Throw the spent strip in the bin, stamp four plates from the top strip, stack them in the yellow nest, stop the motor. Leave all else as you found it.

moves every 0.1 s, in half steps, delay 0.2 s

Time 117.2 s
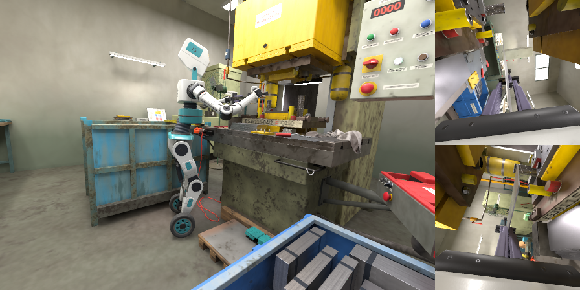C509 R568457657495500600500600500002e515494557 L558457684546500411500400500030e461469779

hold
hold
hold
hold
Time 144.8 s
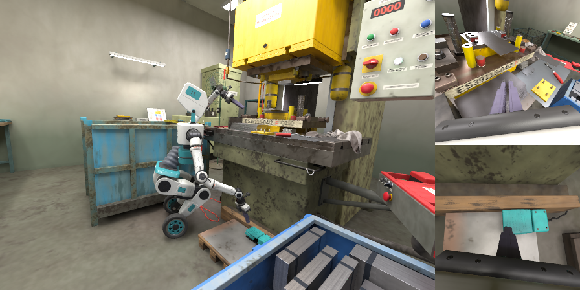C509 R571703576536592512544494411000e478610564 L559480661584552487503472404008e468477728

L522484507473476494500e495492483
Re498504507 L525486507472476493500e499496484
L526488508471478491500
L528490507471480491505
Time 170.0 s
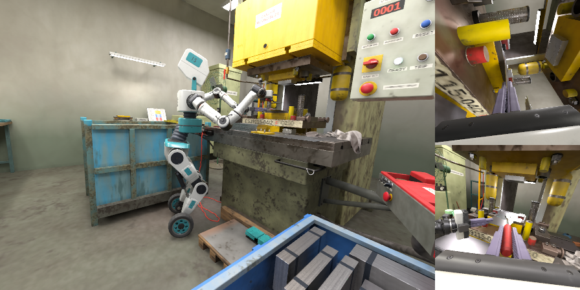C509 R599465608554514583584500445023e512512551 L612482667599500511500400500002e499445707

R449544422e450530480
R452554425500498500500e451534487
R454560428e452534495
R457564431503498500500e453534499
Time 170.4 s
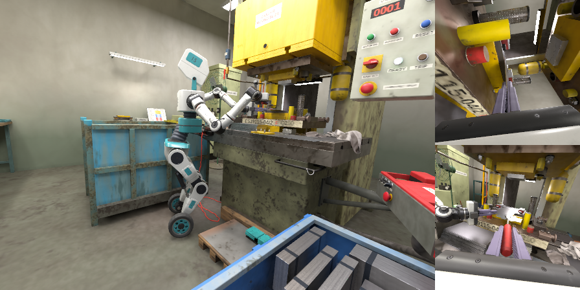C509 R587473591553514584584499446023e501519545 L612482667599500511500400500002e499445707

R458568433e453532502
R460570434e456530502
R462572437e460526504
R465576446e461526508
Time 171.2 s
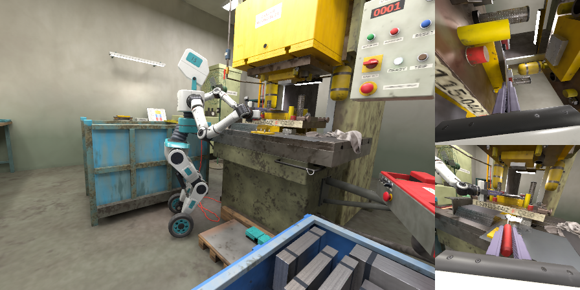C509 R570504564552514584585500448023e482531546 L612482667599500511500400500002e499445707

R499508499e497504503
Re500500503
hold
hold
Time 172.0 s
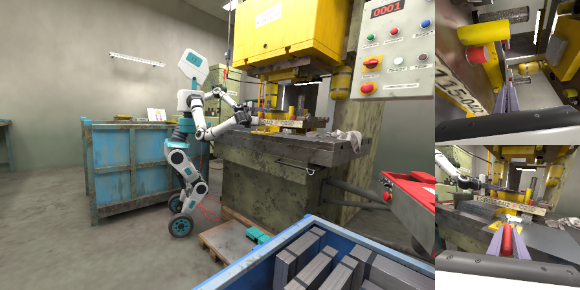C509 R568511562552514584585500448023e479533547 L612482667599500511500400500002e499445707

hold
hold
hold
hold
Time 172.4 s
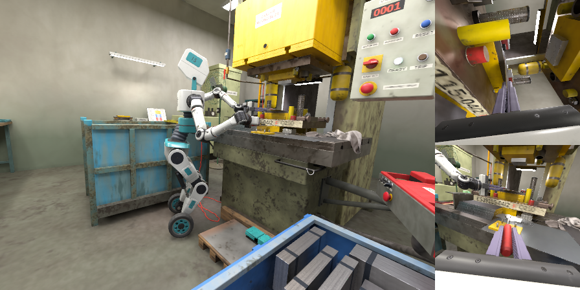C509 R568511562552514584585500448023e479533547 L612482667599500511500400500002e499445707

hold
hold
hold
hold
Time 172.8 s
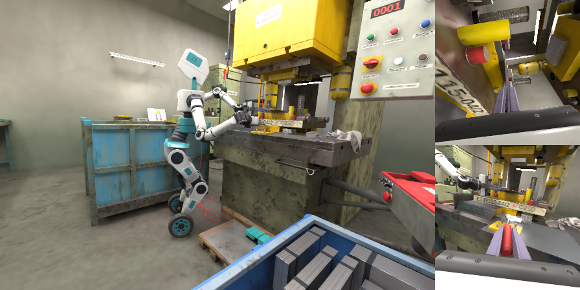C509 R568511562552514584585500448023e479533547 L612482667599500511500400500002e499445707

hold
hold
hold
hold
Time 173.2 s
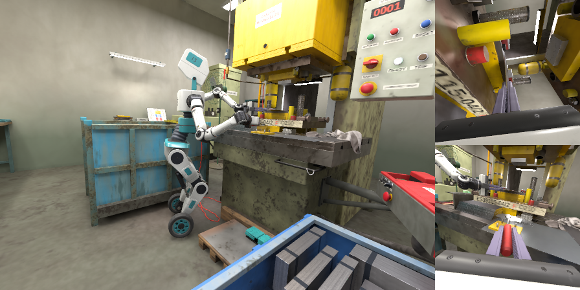C509 R568511562552514584585500448023e479533547 L612482667599500511500400500002e499445707

hold
hold
hold
hold
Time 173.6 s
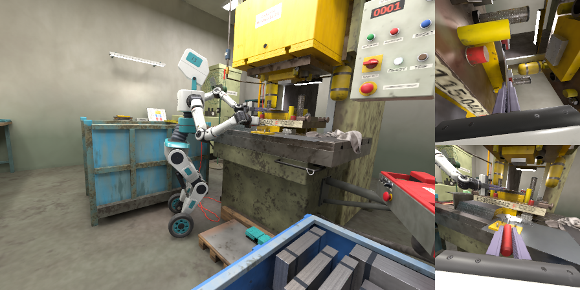C509 R568511562552514584585500448023e479533547 L612482667599500511500400500002e499445707

hold
hold
L500504500503500497500
L499508499505500493500e507520505
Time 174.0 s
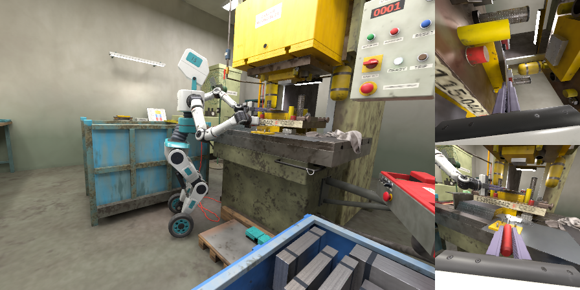C509 R568511562552514584585500448023e479533547 L612482667599500511500400500002e499445707

L496508498505500493500e510524508
L499506501503500495500e507520510
L512502513e506520522
L530496527499500501500e508524530
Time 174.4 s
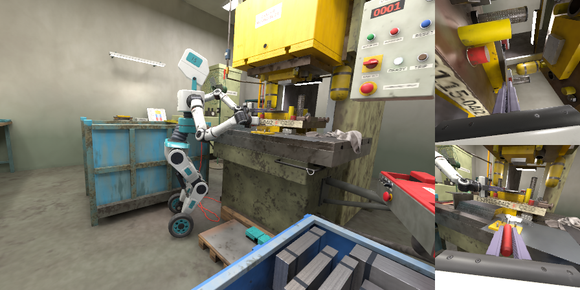C509 R568511562552514584585500448023e479533547 L612483667599495511496400497002e501449707

L536494535498500504500e508524533
L532494530498500504500e505524530
L526494525500500506500e504520526
L521494524500498506500e503518521
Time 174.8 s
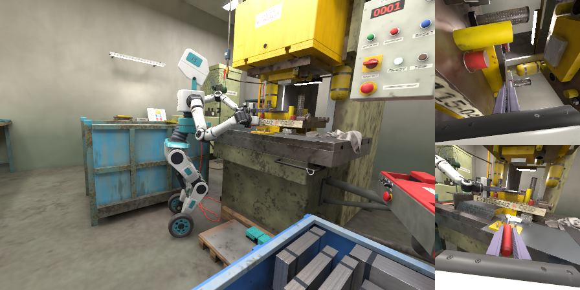C509 R568511562552514584585500448023e479533547 L617483671599496510496400497002e502453713

L521494524501498504500
L519494521501498504500
L515496511
L511500498500496500500
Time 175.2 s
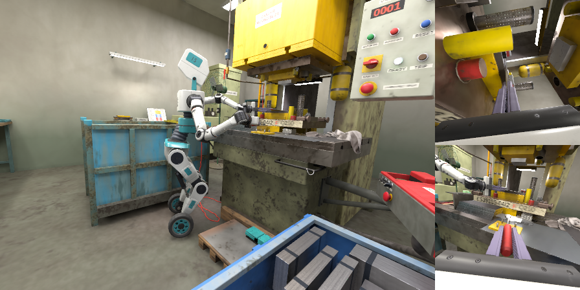C509 R568511562552514584585500448023e479533547 L622482676600500509500400499002e503457718

L509504489499498499500
L508504488499500499500
L504502496499502499500
L501502504
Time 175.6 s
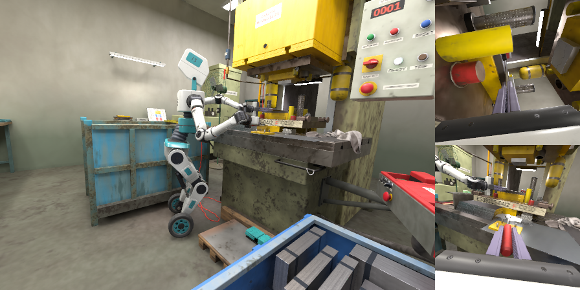C509 R568511562552514584585500448023e479533547 L625482677599500512501400499002e503459715

L505502509
L511502512
L515502514
L514500512
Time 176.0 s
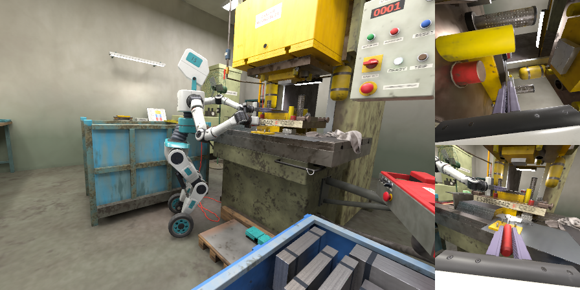C509 R568511562552514584585500448023e479533547 L626482677599500511500400500002e504459716

L510500508
hold
hold
hold
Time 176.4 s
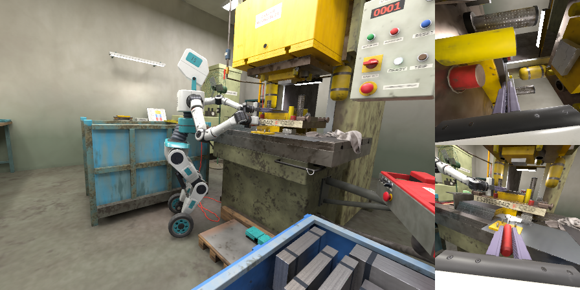C509 R568510562552514584585500448023e479533547 L627482678599500510500400500002e504460716

hold
hold
hold
hold
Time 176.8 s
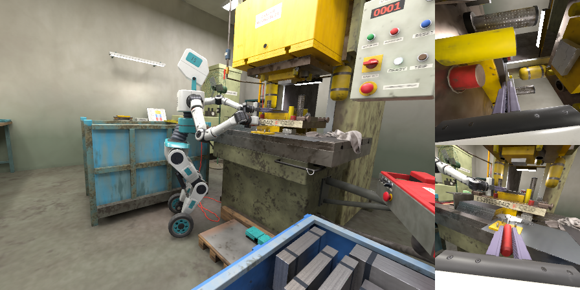C509 R568510562552514584585500448023e479533547 L627482678599500510500400500002e504460716

hold
R501516501
R501532501
R499536501
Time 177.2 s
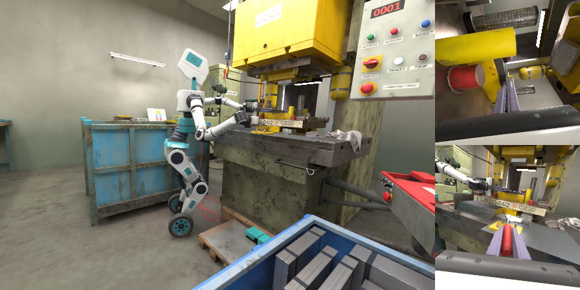C509 R568510562552514584585500448023e479533547 L627482678599500510500400500002e504460716

R499530499
R503520497
R508512500
R508506506
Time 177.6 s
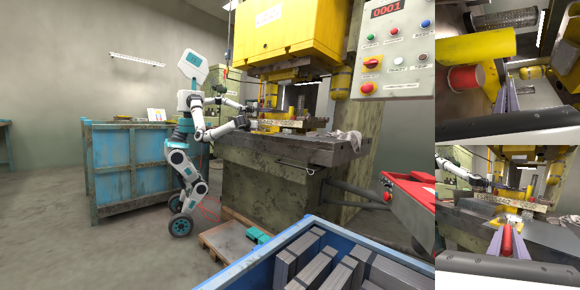C509 R568517562552513584585500447023e477535549 L627482678599500510500400500002e504460716

R505504509500502500500
R500504506
R494504503
R496506498
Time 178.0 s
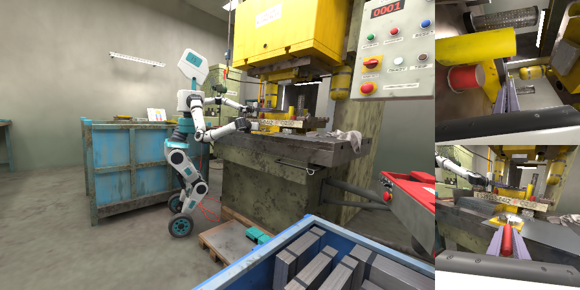C509 R569519563552513584585500448023e478536549 L627482678599500510500400500002e504460716

R497504494
R502506496
R506510500
R505516503
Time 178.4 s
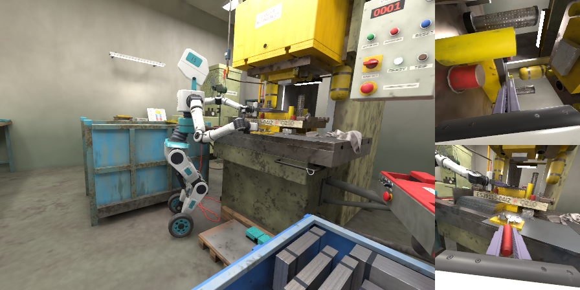C509 R568520563552513584585500447024e477536550 L627482678599500510500400500002e504460716

R503516503
R501512501
hold
hold
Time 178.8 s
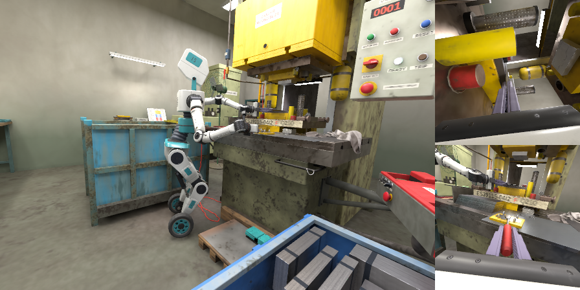C509 R568523563552513584585500447023e476537550 L627482678599500510500400500002e504460716

hold
hold
hold
hold
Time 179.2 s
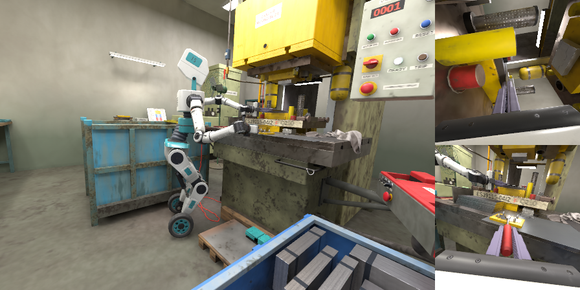C509 R568523563553512584585500447023e476537550 L627482678599500510500400500002e504460716

hold
hold
hold
hold
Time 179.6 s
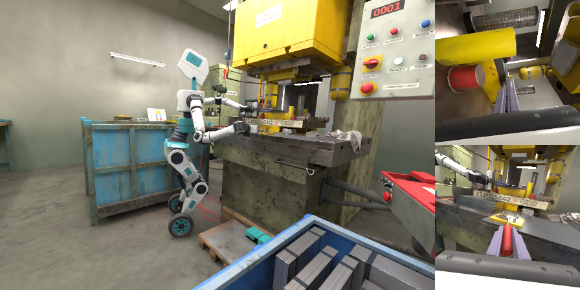C509 R568523563553512584585500447023e476537551 L627482678599500510500400500002e504460716

hold
hold
hold
hold
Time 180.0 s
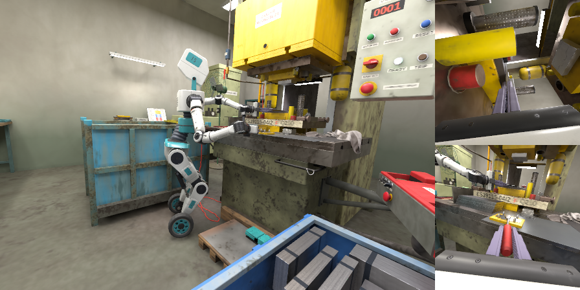C509 R568523563553512584585500447023e476537551 L627482678599500510500400500002e504460716

hold
hold
hold
hold
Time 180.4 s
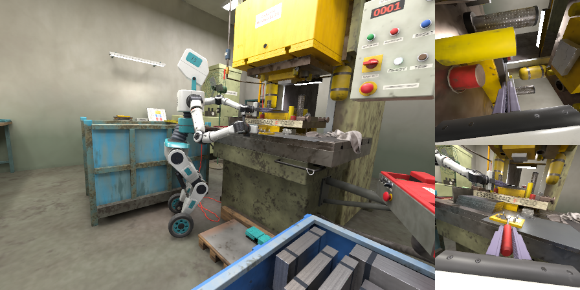C509 R568523563553512584585500447023e476537551 L627482678599500510500400500002e504460716

hold
hold
hold
hold
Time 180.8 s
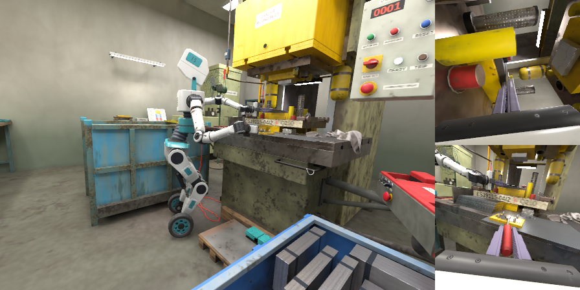C509 R568523563553512584585500447023e476537551 L627482678599500510500400500002e504460716

hold
hold
hold
hold
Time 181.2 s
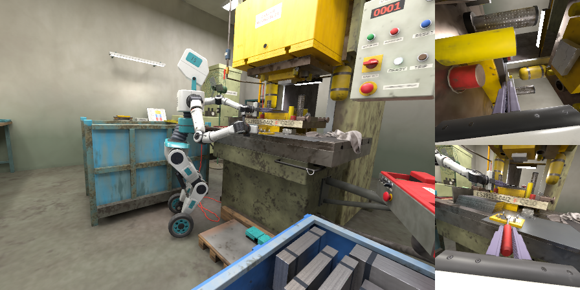C509 R568523563553512584585500447023e476537551 L627482678599500510500400500002e504460716

L503502500500500500500
hold
hold
hold
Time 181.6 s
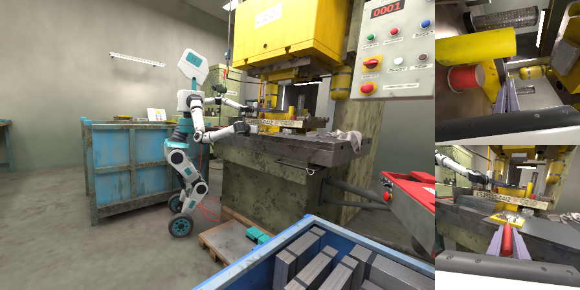C509 R568523563553512584585500447023e476537551 L627482678599500510500400500002e504460716

L501502501
hold
hold
hold
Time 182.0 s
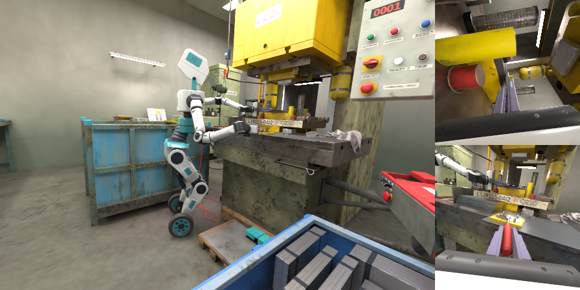C509 R568523563552512584585500447023e476537551 L627482678599500510500400500002e504460716

hold
hold
hold
hold
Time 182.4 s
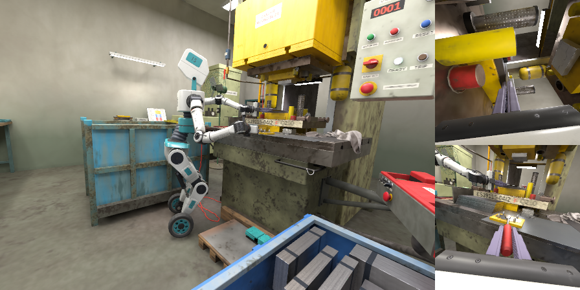C509 R568523563552512584585500447023e476537551 L627482678599500510500400500002e504460717

hold
R513502518 L500500500500500500528
R525502537
R530502548
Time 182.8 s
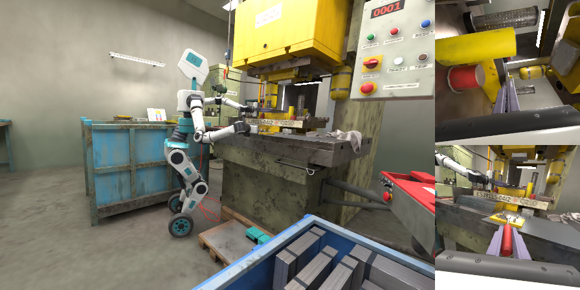C509 R568523563552512584585500447023e476537551 L627482678599500510500400500002e504460716

R530500548
R529494547 L501500499
R529486541
R530460527499506499500
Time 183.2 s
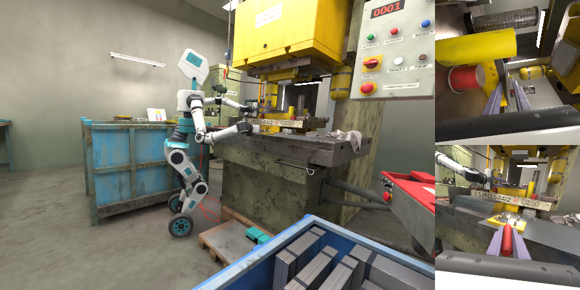C509 R574523572552512584585500447023e479539554 L627482679599500510500400500030e504460717

R533444510501514499500 L494500500
R541458492501524499500e509502510 L476498500
R547484477501532499500e503510519 L453496499500500500503
R548494470501534499500e497514521 L427496496
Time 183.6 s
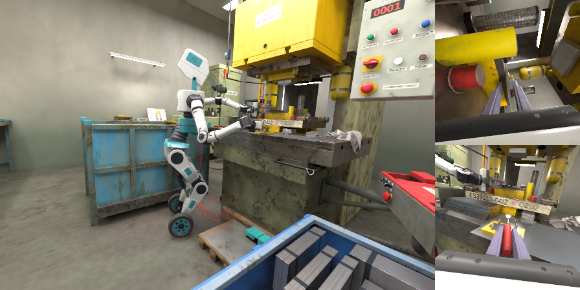C509 R581516578556514581582500443023e482538555 L627482678599500510500400500030e504460717

R548496467501536499500e496512520 L409492488501500501500
R550496466500536500500e499510520 L410476484511502503500
R548498467500536500500 L420460483521506508497
R548496467501536499500 L436448482528508513500
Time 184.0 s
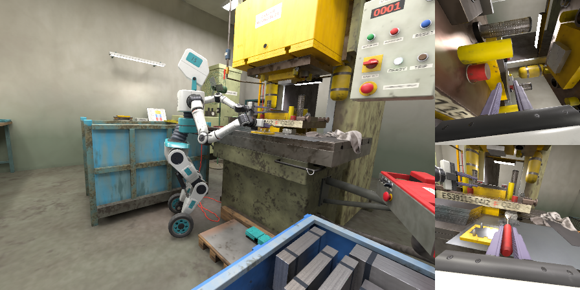C509 R591514572575513565566500425023e482540559 L612481677600501510501400500033e501453725

R547496466501536499500 L447442483530510513494
R547496466500536500500 L451440482533510513500e453422505
R546498467500536500500 L451440482533510513500e448422499
R546498467500536500500 L453440483533510513500e445428498
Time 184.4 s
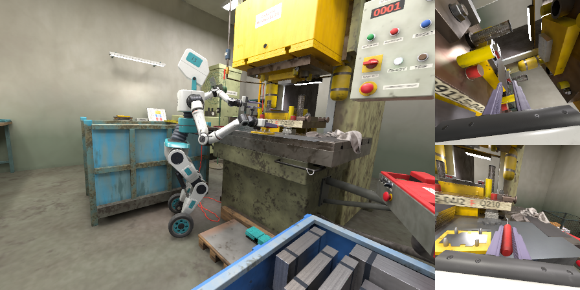C509 R602514565589513543543500410023e483542563 L597471673600507504507402481027e493438730

R544502468500534500500 L454442485530510513496e445436498
R541518474501528499500 L456444483530512513500e442442498
R538540479501524499500 L456446483532512512497
R532550488500516500500 L457448485532514512500
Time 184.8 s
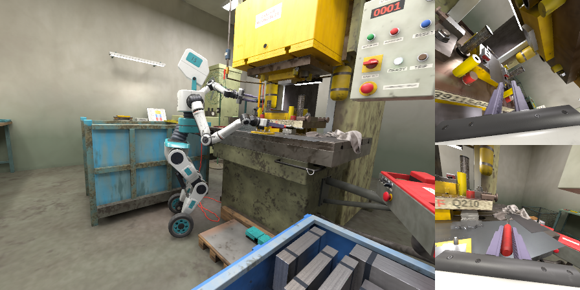C509 R612513558597514518518500402023e487543570 L587458670599516499514411456023e482422729

R524550494499510501500 L460450485532514512500
R513542499500506500500 L462454488532514512500
R506530500 L462458488531516510495
R500516500 L465460488531518510500
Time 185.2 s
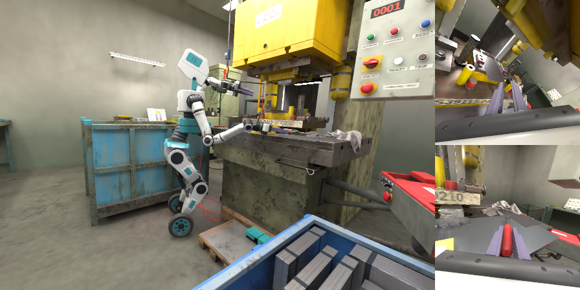C509 R619523554599513505505500400023e489545577 L578447666597525494516426435020e469412729

R500506500499500501522 L468462491531518510497
L471468489531520510500
L472470490528520510500
R500504500 L474472492528520510500e488496508
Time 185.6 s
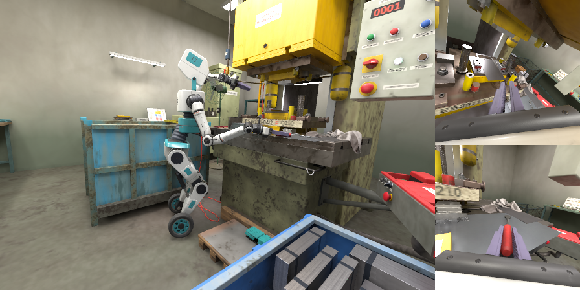C509 R620526554599513504504500400023e488545578 L570438664593534489511444418012e462408731

R497496500 L472470493529520509496
R487476498 L471470491529520509500
R475452499 L474472492529522509500
R455438500498494507500 L472472493529522509500
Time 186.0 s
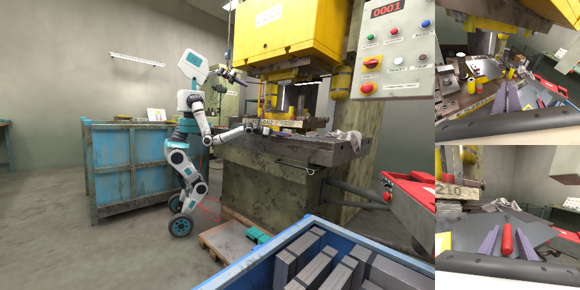C509 R620527554599514503503500400046e488545578 L563431662588544484501463407006e459407733

R436440498496488514493 L472472493529520509494
R427460496496484520500e490488444 L472472493528520510500
R424486496494480527488e488482436 L475476493526520508500
R422496500494476529500e487476428 L479480495522516507500
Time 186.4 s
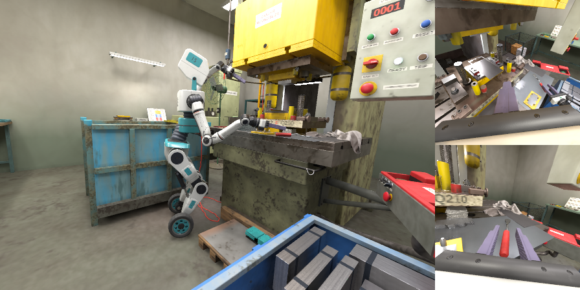C509 R610515554598519507507499400046e487545574 L557425660582554481488484402000e460408732

R419500500493476531494e487472428 L485486495515510505500
R421510499493476531500e485472438 L492492497507506502500
R423524502493478531495e482474447
R423548504491480532500e474484459
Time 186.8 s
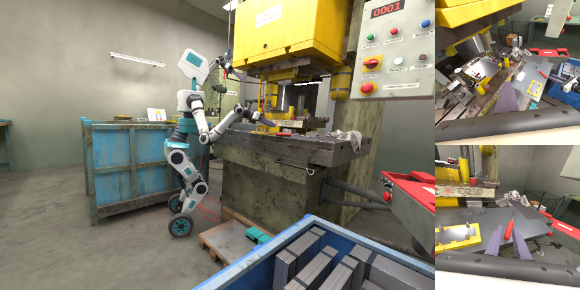C509 R593513554590539520523498403028e484540560 L552420659577561481477499403000e462408729

R427568506488480532497e467494473
R439588509489484529500e461504489
R450600510490490525497e453512502
R460606512490492522500e453518510
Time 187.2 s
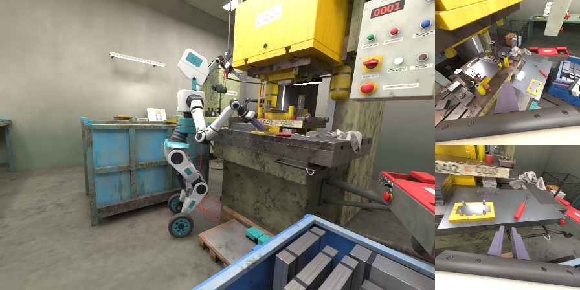C509 R577522554575559529538498407020e478537552 L552420659577561481476500403000e462408729

R467608514489494521500e457518515
R470608514489496518500e458516516
R470608511489496518495e458514516
R470608511489496518500e464510516
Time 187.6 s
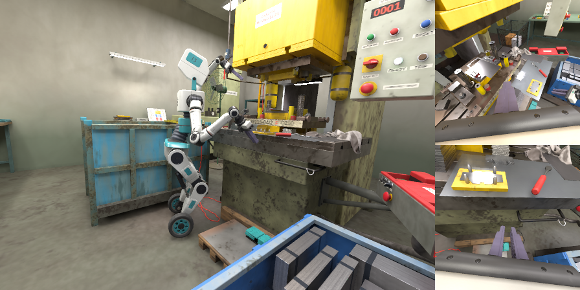C509 R568545557562573528544498410017e468541554 L552420659577561481476500403000e462408729

R470606511489496518500e467508517
R468606512489496518500e471508515
R470606514489496518496e475508514
R470606511489496518500e481508515
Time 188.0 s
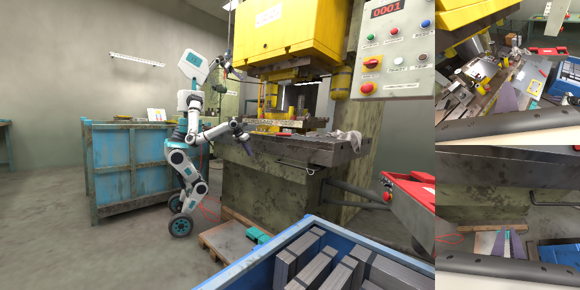C509 R561568559551583524547496412012e460543557 L552420659577561481476500403000e461408729

R470606511491496516500e485506516
R470604511491496516500e491506516
R468604512489496518495e495508515
R470602511489496518500e501508516
